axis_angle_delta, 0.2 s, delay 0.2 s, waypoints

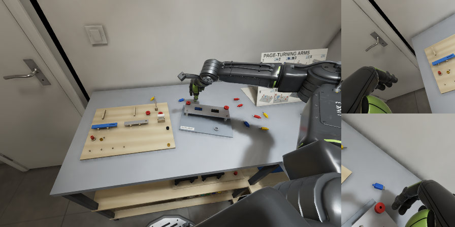R 557 -357 131, -1 0 -100, 96 -30 -1, 33, tips 15 23 124, 24 71 126, 6 71 126, -10 40 66, -21 39 60. L 378 272 376, 0 0 -100, -100 0 0, 96, tips 15 12 123, 21 -106 124, 4 -106 125, -13 -107 122, -28 -104 102. Base. Head -23 46. Camera 96 -32 572, 64 -27 -72, -39 -92 0

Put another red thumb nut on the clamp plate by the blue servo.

right position: 5.1 13.0 -0.1; rotation: 0.02 -0.01 1.00 21.4; gripper: 3.6; thumb: 0.0 -0.1 0.0; index: 0.0 0.1 0.0; middle: 0.0 0.2 0.0; ring: 0.0 0.0 -0.1; little: 0.0 0.0 0.0
left position: -0.1 0.0 0.0; rotation: -0.57 -0.82 -0.06 0.1
base: 0.0 0.0 0.0
